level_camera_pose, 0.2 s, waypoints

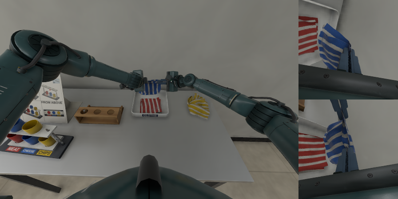R 65 398 588, -67 43 61, -1 -82 57, 3. L -45 394 587, 11 57 82, -9 -81 58, 3. Base. Head 0 43. Camera 583, 0 68 73, 100 0 0
R516599397433543561499418557003 L489598397511557582491419558003 B500500500 E500500

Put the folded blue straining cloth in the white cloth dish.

R516600399433542561500417556003 L488599398511556582491418557001 B500501500 E501500
